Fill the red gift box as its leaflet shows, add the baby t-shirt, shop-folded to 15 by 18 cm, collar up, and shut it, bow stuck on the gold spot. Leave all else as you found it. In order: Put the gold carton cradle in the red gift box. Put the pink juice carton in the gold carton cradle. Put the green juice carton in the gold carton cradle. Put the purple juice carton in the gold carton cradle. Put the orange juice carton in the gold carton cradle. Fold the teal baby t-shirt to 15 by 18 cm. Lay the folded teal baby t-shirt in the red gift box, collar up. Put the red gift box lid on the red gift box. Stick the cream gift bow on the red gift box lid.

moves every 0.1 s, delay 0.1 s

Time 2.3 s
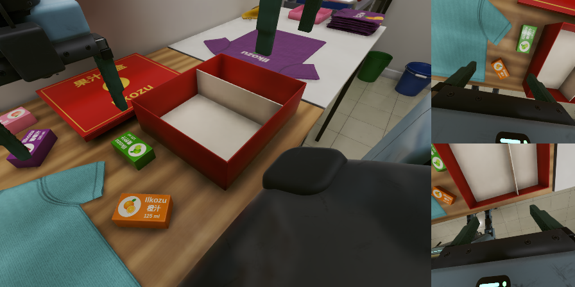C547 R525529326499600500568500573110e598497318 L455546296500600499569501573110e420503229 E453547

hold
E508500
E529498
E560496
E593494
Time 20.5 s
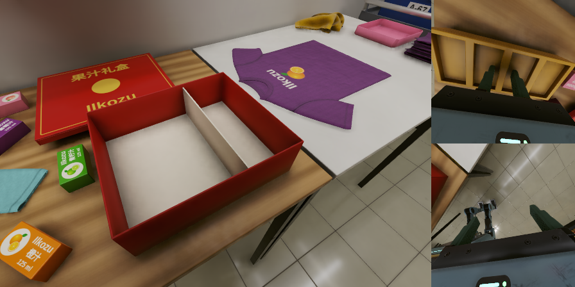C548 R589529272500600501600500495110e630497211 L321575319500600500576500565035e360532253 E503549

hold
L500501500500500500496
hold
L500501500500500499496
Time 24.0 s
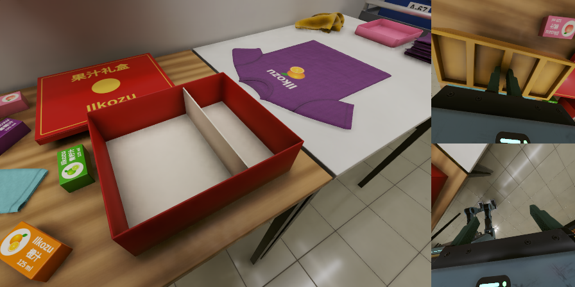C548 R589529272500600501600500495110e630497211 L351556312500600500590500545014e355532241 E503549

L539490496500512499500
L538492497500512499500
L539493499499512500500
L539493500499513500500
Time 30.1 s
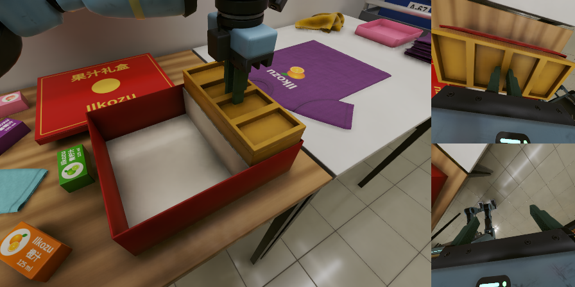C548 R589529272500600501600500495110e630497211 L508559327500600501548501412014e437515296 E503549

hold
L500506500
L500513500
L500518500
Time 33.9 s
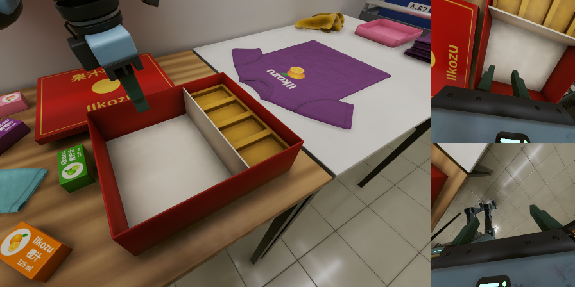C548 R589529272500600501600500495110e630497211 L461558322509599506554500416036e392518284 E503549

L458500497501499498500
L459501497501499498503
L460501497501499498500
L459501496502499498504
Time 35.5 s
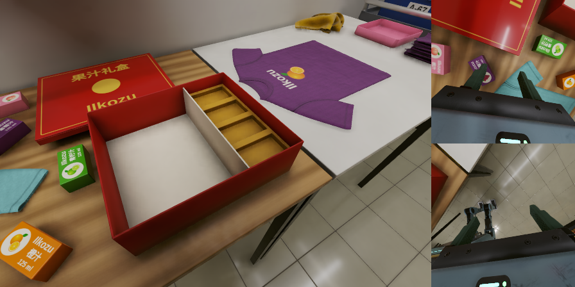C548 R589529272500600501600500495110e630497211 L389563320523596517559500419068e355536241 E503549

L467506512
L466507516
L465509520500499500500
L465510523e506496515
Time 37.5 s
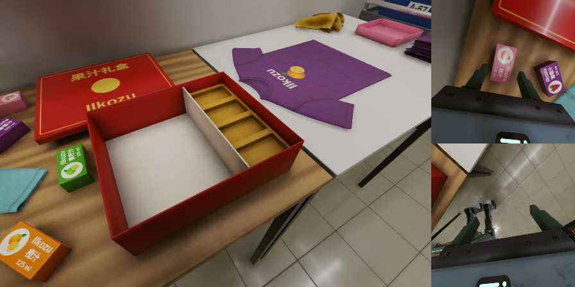C548 R589528272500600501600500495110e630497210 L359576352523596518561500420065e370534269 E503549

L505513505
L504512504
L503508502
hold
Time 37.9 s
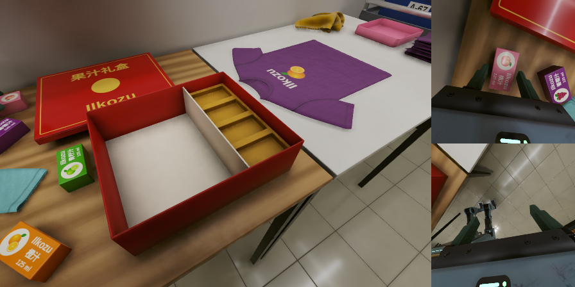C548 R589528272500600501600500495110e630497210 L362581354523596518561500420061e371536270 E503549

L500500500
L499499500500500500497
hold
L500500500500500500497
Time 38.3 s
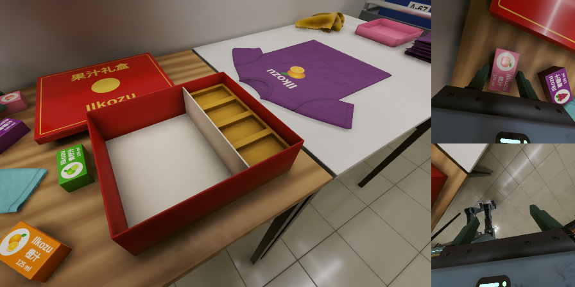C548 R589528272500600501600500495110e630497210 L361581354523596518561500420058e371536270 E503549

hold
L500500500500500500497
hold
L500500500500500500497
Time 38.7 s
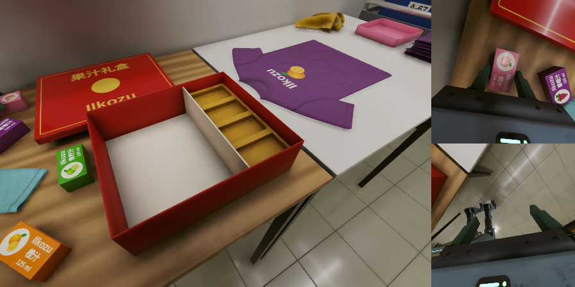C548 R589528272500600501600500495110e630497210 L361581354523596518561500420052e371536270 E503549

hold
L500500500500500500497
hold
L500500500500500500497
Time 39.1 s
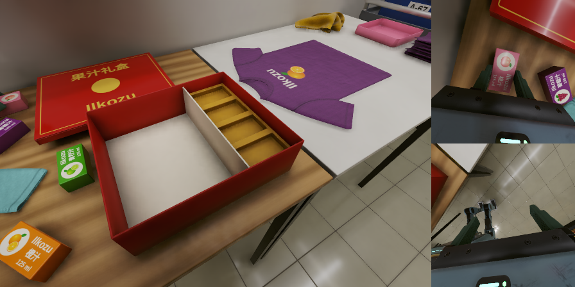C548 R589528272500600501600500495110e630497210 L361581354524596518561500420046e371536270 E503549

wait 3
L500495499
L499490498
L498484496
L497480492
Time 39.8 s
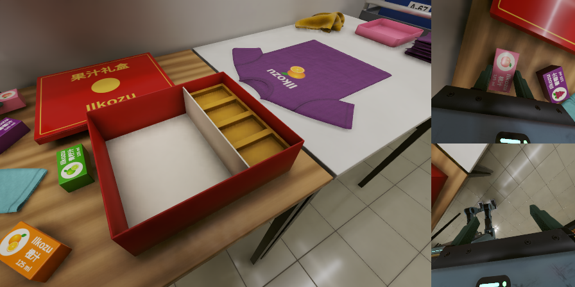C548 R589528272500600501600500495110e630497210 L361577353523596518561500420046e370535269 E503549

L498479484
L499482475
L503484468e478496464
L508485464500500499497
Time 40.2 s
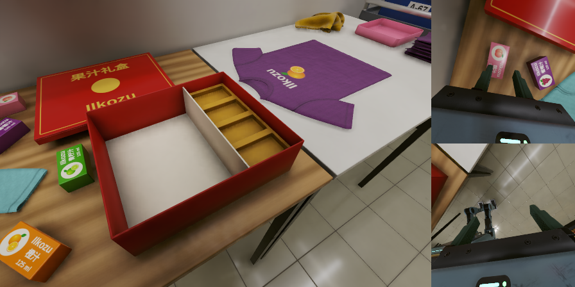C548 R589529272500600501600500495110e630497210 L361569343523596518561501421044e363533259 E503549

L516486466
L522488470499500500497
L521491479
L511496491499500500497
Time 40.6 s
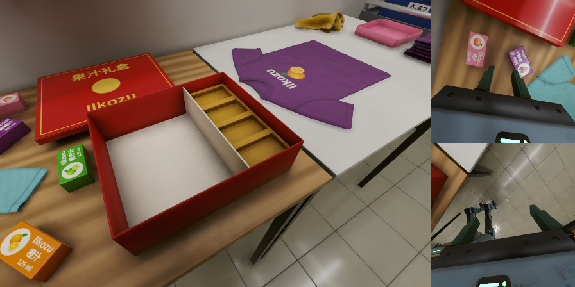C548 R589529272500600501600500495110e630497211 L368564330523596518561501421038e357535246 E503549

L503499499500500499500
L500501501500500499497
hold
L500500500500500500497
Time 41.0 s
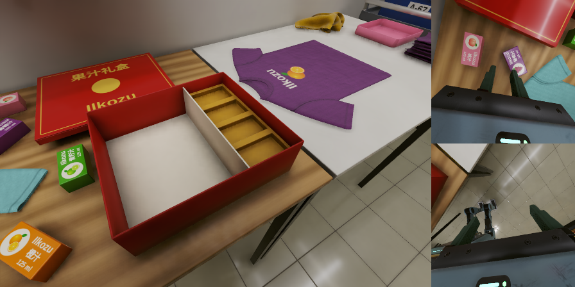C548 R589529272500600501600500495110e630497211 L369564330524595518561500421032e357535246 E503549

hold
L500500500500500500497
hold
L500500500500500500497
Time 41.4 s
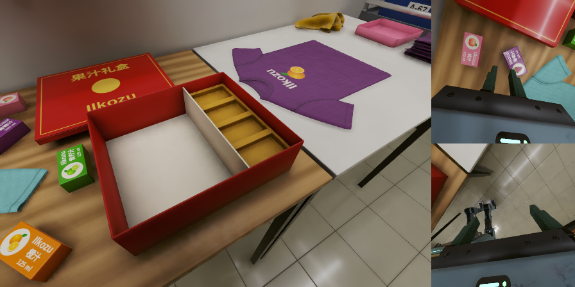C548 R589529272500600501600500495110e630497211 L369564330524595518561500421026e357535246 E503549

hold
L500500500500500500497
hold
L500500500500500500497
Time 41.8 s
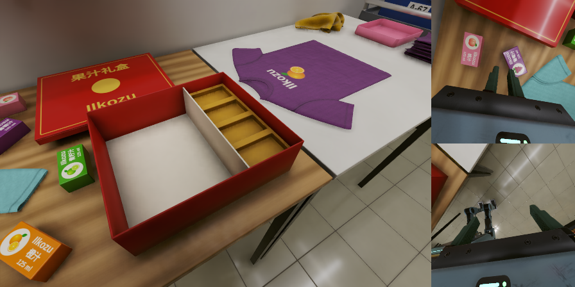C548 R589529272500600501600500495110e630497211 L369564330524595518561500421020e357535246 E503549

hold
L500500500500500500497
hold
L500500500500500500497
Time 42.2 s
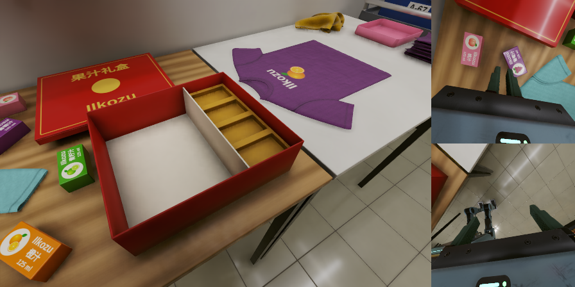C548 R589529272500600501600500495110e630497211 L369564330524595518561500421014e357535246 E503549

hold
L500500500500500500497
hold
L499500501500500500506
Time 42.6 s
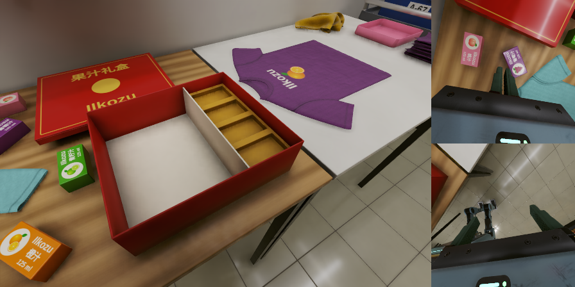C548 R589529272500600501600500495110e630497211 L369564330524595518561500421006e357535246 E503549

L497501504
L494503507500500500528
L491505512
L490507517500500500533
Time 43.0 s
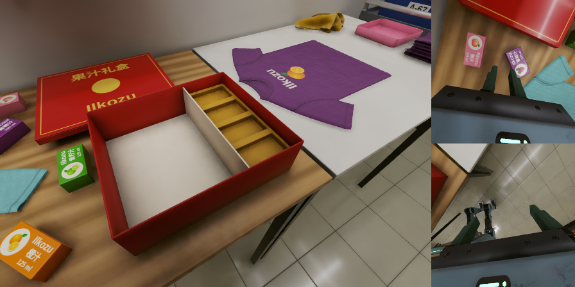C548 R589529272500600501600500495110e630497211 L367565333524595518561500421036e358534249 E503549

L490509519
L490509520500500500516
L489510522
L490512524500501501500
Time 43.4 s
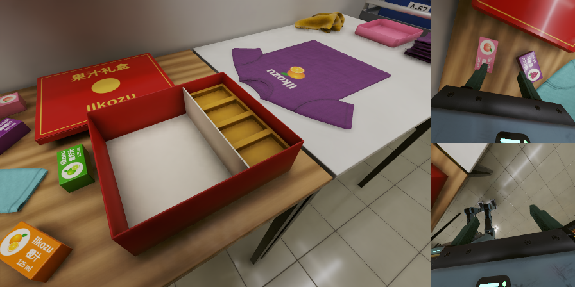C548 R589529272500600501600500495110e630497211 L362569342524595518561499421066e362534258 E503549

L492513525500502501500
L495514523
L499515516
L501516508
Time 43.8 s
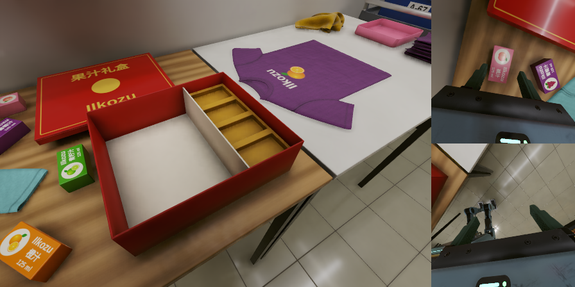C549 R589529272500600501600500495110e630497210 L360575351524596517559499420066e370535269 E503549

L502516504501501500500
L502515502
L502513501
L501509501
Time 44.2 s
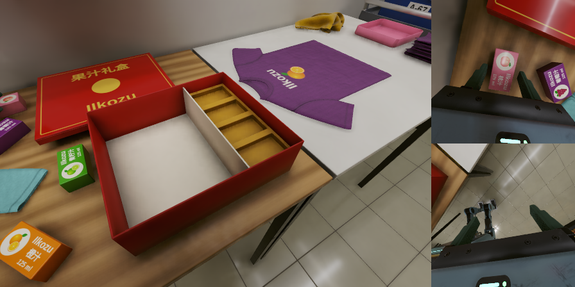C548 R589529272500600501600500495110e630497211 L361582352524595518559500419066e370538269 E503549

L501505501
hold
hold
L500499500500500500496
hold
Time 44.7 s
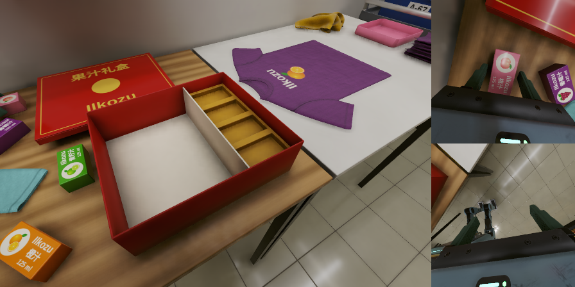C548 R589529272500600501600500495110e630497211 L361583353524595518559500419066e370538269 E503549

hold
L500500500500500500496
hold
L500500500500500500496
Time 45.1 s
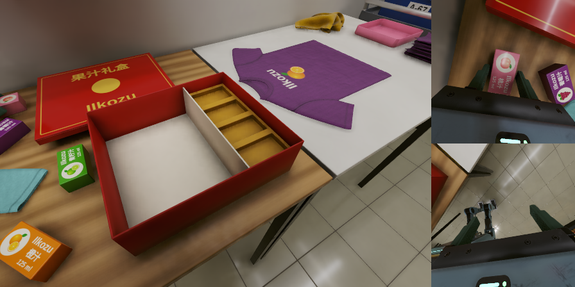C548 R589529272500600501600500495110e630497211 L361583353524595518559500419058e370538269 E503549

hold
L500500500500500500496
hold
L500500500500500500496
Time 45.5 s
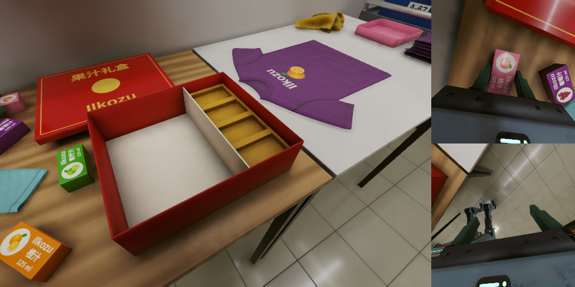C548 R589529272500600501600500495110e630497211 L361583353524595518559500419050e370538269 E503549

hold
L500500500500500500496
hold
L500500500500500500496
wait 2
L499498499
L499494499
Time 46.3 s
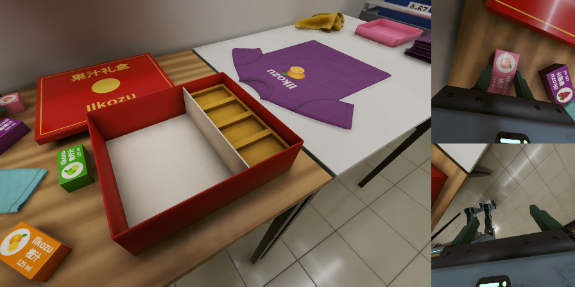C548 R589529272500600501600500495110e630497211 L361583353524595517559500419045e370538269 E503549

L498490498e499492498
L498488497
L498486496
L499487496
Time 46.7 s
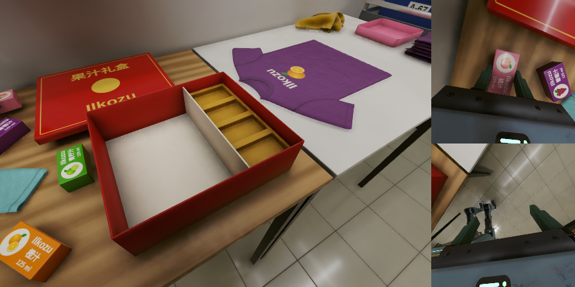C548 R589529272500600501600500495110e630497210 L360579352524595518559500419045e369535268 E503549

L499492498
hold
hold
hold
